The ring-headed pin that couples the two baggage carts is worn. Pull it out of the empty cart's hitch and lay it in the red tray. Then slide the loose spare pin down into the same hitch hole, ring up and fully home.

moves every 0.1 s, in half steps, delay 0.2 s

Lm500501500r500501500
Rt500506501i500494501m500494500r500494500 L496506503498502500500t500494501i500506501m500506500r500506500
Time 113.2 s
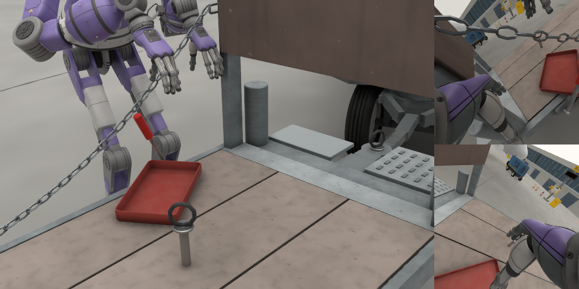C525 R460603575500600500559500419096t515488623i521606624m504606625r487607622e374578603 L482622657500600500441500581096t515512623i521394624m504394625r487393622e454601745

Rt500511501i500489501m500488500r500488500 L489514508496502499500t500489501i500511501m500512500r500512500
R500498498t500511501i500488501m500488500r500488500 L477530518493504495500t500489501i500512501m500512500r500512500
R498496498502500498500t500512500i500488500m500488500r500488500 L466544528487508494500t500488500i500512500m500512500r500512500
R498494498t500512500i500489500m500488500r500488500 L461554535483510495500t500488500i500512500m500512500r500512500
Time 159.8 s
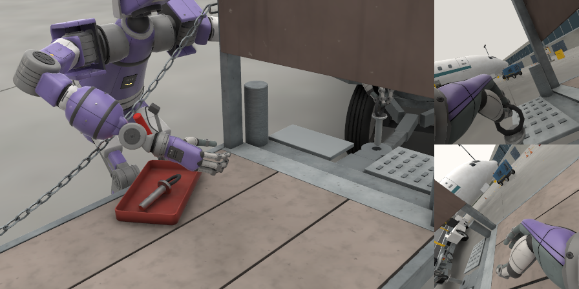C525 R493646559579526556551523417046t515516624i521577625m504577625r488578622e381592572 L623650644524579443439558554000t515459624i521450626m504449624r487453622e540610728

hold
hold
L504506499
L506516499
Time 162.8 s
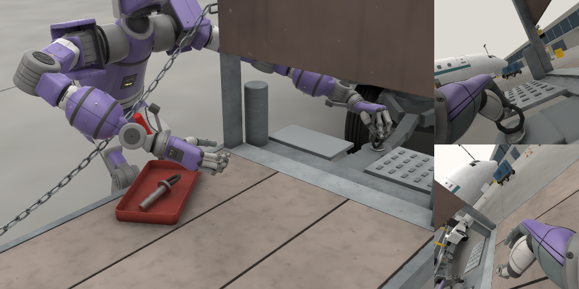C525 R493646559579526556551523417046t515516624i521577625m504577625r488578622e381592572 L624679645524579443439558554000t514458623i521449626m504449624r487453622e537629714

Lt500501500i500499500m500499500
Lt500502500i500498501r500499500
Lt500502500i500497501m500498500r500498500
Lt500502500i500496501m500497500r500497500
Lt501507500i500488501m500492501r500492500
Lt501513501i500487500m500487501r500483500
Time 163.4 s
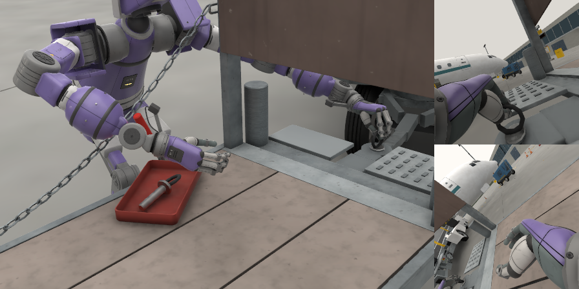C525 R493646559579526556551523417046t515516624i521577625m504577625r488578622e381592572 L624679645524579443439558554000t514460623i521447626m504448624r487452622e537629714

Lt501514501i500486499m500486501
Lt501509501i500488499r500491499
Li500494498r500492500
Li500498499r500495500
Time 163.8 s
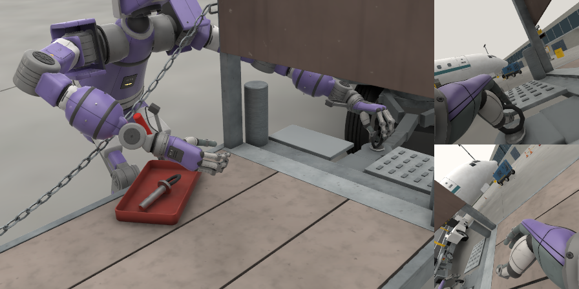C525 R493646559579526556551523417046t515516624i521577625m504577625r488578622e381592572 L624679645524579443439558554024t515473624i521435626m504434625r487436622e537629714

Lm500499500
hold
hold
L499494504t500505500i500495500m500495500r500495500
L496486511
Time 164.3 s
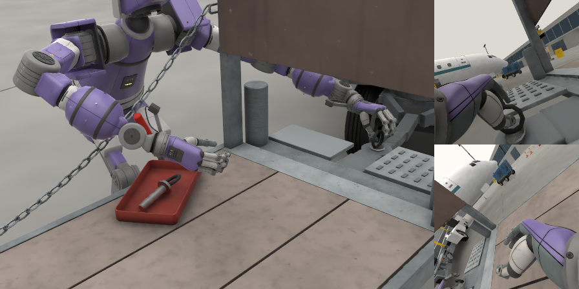C525 R493646559579526556551523417046t515516624i521577625m504577625r488578622e381592572 L624679645524579443439558554029t515475625i521431625m504431625r487431622e537629714

L492468524t500505500
L488444535498502500500r500498500
L485422541498504498500
L483408541496506501500
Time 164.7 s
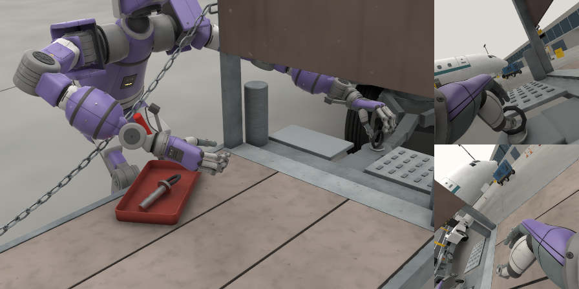C525 R493646559579526556551523417046t515516624i521577625m504577625r488578622e381592572 L623674648524579443439558554039t515480625i521426625m504426625r487426622e537625724

L486404539496508501500
L488410535496508501500
L490430526
L495452517498504500500
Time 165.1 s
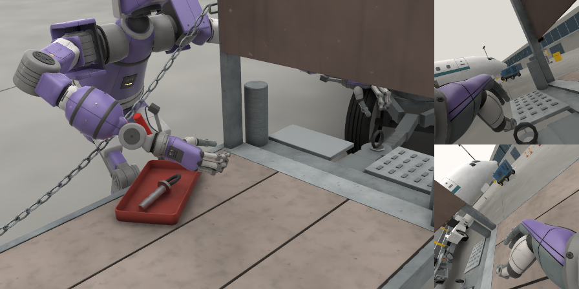C525 R493645559579526556551523417046t515516624i521577625m504577625r488578622e381592572 L620655657522577441442559556040t515481625i521426625m504426625r487425622e536611738

L497476509
L501492504
hold
L500500498
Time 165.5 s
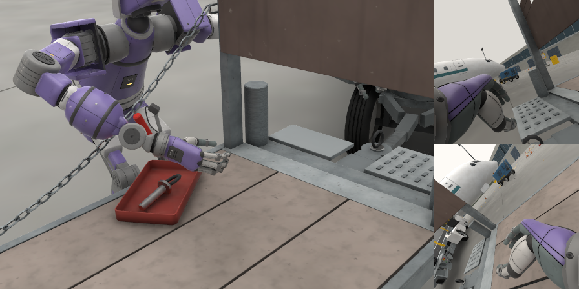C525 R493646559579526556551523417046t515516624i521577625m504577625r488578622e381592572 L618646660521577439443560556040t515481625i521426625m504426625r487425622e535607741

hold
hold
hold
hold
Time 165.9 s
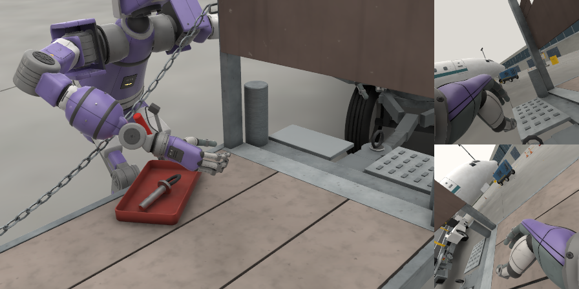C525 R493646559579526556551523417046t515516624i521577625m504577625r488578622e381592572 L618646660521577439443560556040t515481625i521426625m504426625r487425622e535607741

hold
hold
hold
hold
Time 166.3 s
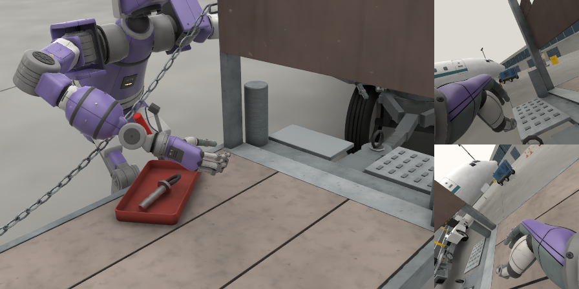C525 R493646559579526556551523417046t515516624i521577625m504577625r488578622e381592572 L618646660521577439443560556040t515481625i521426625m504426625r487425622e535607741

hold
hold
hold
hold
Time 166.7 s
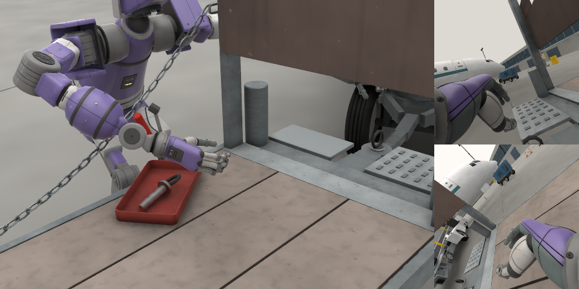C525 R493646559579526556551523417046t515516624i521577625m504577625r488578622e381592572 L618646660521577439443560556040t515481625i521426625m504426625r487425622e535607741

done
